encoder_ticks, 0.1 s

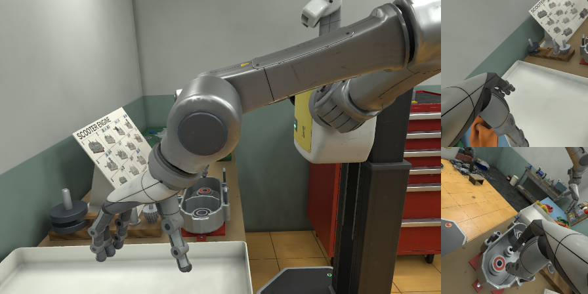R joints 67 33 -57 125 86 -70 -9, 444 77 893, 1 -1 -100, -29 96 -1, 15, tips 15 28 134, 16 72 135, 7 48 79, -11 43 71. L joints 42 119 -54 112 124 -37 -20, 485 588 970, 0 0 -100, -94 33 0, 104, tips 9 10 133, 25 -112 135, 6 -113 135, -11 -113 131. Torso joints 618. Base. Camera 368 968 1243, 2 -96 -30, -100 -1 -4
2805,2428,1401,3465,3030,1247,1949,15,15,28,134,16,72,135,7,48,79,-11,43,71,2522,3405,1433,3318,3458,1627,1826,104,9,10,133,25,-112,135,6,-113,135,-11,-113,131,618,0,0,2048

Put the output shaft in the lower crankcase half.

2856,2402,1422,3410,3050,1235,1978,15,14,28,134,16,73,135,7,47,80,-11,43,72,2521,3404,1433,3316,3458,1627,1825,104,9,10,133,25,-112,135,6,-113,135,-11,-113,131,618,0,0,2048
